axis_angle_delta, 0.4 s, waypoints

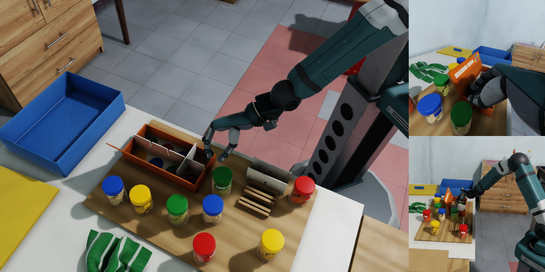R -17 -662 924, 37 -44 -82, -71 -70 6, 13, tips 15 33 124, 21 61 125, 4 61 125. Base. Camera 424 -870 1632, -57 23 -79, 36 93 0

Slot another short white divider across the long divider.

position: 3.7 1.8 0.0; rotation: 0.17 0.31 0.93 4.2; gripper: 1.3; thumb: 0.0 0.1 0.0; index: 0.1 0.0 0.0; middle: 0.0 0.0 0.0
base: 0.0 0.0 0.0
